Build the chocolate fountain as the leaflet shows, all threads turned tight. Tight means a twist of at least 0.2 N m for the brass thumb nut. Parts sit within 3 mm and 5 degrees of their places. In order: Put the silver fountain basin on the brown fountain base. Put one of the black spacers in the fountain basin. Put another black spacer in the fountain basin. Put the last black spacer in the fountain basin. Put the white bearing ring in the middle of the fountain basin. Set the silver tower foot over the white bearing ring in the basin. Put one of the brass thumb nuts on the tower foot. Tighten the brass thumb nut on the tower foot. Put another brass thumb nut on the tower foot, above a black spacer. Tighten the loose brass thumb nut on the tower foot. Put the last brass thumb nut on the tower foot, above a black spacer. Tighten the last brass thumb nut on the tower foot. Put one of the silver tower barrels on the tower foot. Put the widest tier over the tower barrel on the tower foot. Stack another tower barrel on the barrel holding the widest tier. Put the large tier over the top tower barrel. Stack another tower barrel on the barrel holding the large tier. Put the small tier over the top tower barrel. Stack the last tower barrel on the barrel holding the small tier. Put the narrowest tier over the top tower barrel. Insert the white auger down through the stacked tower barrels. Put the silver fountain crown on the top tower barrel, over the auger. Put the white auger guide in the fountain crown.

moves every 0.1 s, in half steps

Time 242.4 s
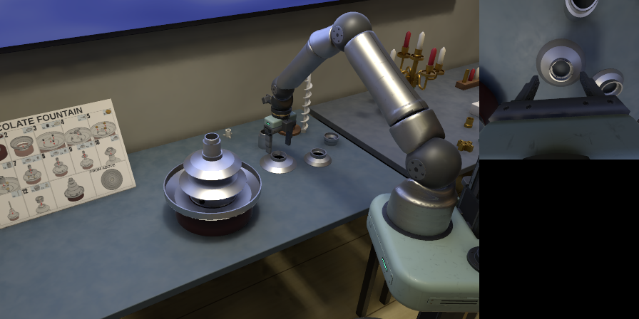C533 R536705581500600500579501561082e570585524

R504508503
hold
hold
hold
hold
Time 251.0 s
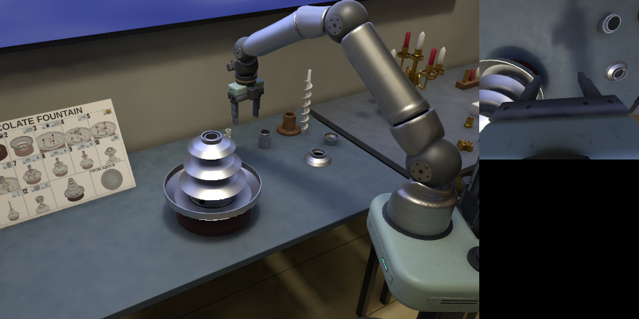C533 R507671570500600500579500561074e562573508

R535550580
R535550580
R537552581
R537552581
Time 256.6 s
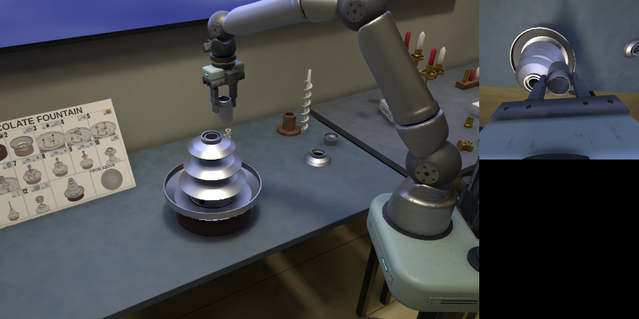C533 R488640529500600500579500561049e564559486

R460472413
R462492415
R471514439
R484526466
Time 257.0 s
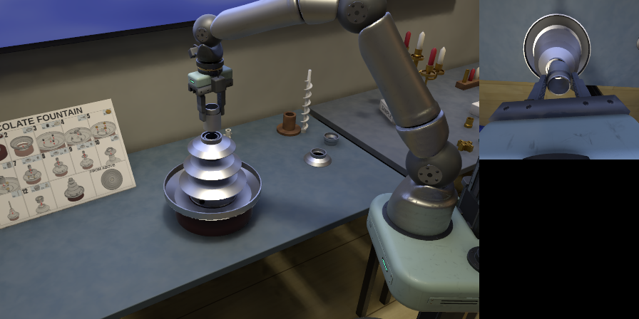C533 R481640513501600500579499561049e562558479

R494518487
R499504496
R500500500
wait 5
R500506500
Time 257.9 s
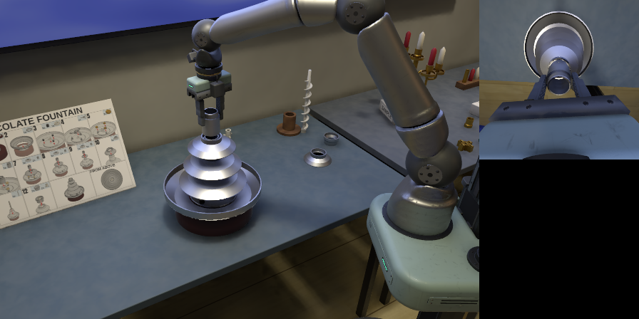C533 R481642512501600500579500561049e561558479

R500512500
R500512500
R502510500
R500510500
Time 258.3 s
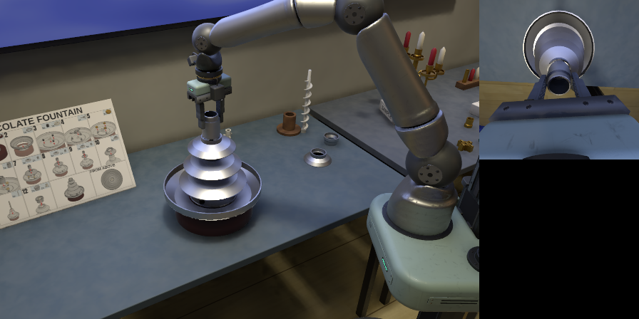C533 R481644512501600500579500561049e560559479

R500508500
hold
hold
hold
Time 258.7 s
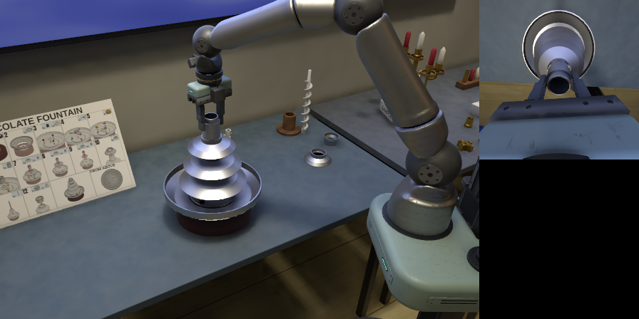C533 R481645512500600500579500561049e560559479

R500504500
R500510500
R500512500e500502508
R500510500
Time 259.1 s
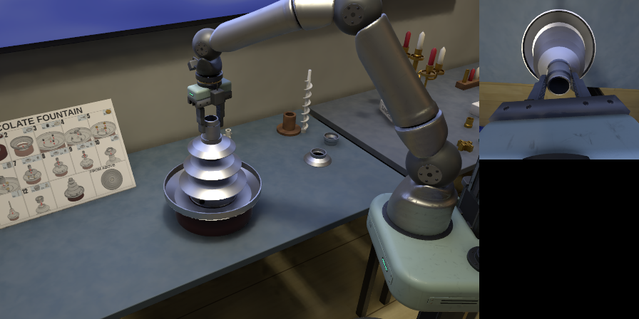C533 R481647512501600500579500561049e560559480

hold
hold
R500500500500500500517
hold
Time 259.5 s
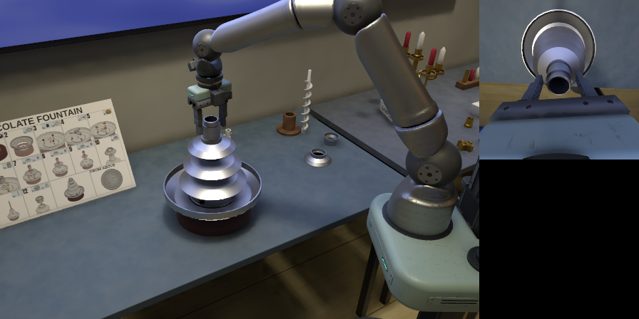C533 R481648512501600500579500561066e560560480

hold
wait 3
R500482498500500500516
R500458500
R504434503
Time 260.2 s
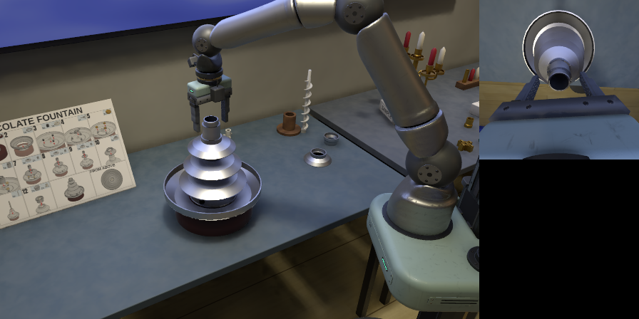C533 R481643512501600500579500561082e561559480

R512424511
R540446533
R568480556500500500500
R579504567
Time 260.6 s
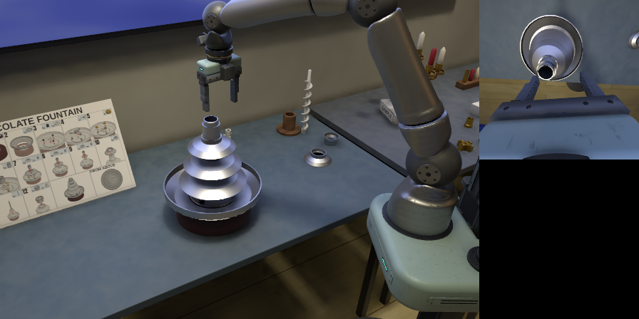C533 R489632519500600500579500561082e568554479

R577516562
R572534557
R568552556
R566560556
